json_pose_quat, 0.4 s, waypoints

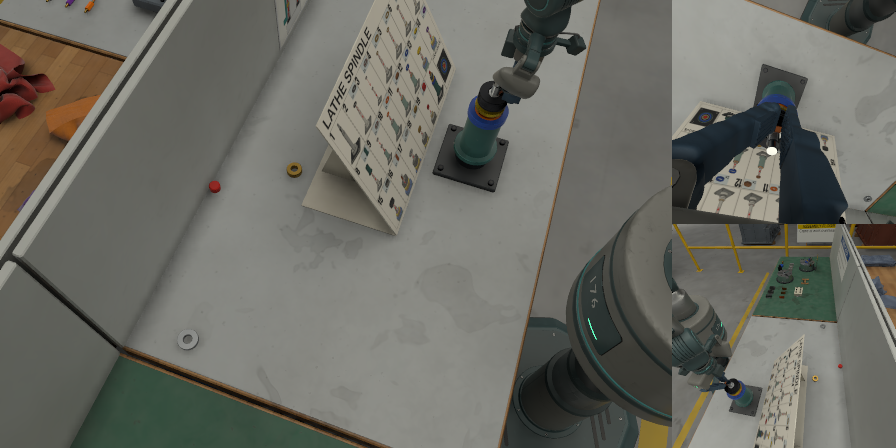R 273 -395 239, 0 0 -100, 32 95 0, 7. Base. Camera 591 341 1116, 0 -46 -89, -100 -2 1
{"arm": {"position": [0.273, -0.395, 0.239], "rotation": [0.001, -0.163, -0.987, -0.002], "gripper": 0.007}, "base": [0.000, 0.000, 0.000]}

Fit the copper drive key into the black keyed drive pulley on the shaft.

{"arm": {"position": [0.275, -0.396, 0.240]}}
